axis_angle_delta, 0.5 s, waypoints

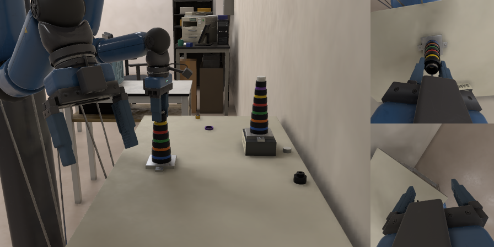R 395 -398 278, 37 -21 -91, -50 -87 0, 94. L 254 170 160, 0 0 -100, 4 100 0, 39. Base. Camera 689 -862 480, -31 90 -30, 95 32 -1

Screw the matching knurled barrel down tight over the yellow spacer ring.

right position: 0.0 0.0 0.0
left position: 0.0 0.0 -0.1; rotation: 0.00 0.01 1.00 1.0; gripper: 4.9
base: 0.0 0.0 0.0
